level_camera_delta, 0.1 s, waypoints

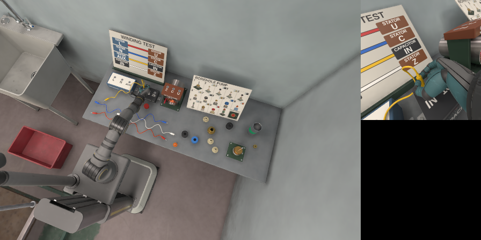R -243 1331 697, -31 41 86, 94 1 33, 2, tips 16 28 90, 16 49 91, 5 37 53. Base. Camera 1416, 2 95 31, 100 -2 0

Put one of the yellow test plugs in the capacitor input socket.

R494509497498499500499t501505498i501495497m500500500 B500500500
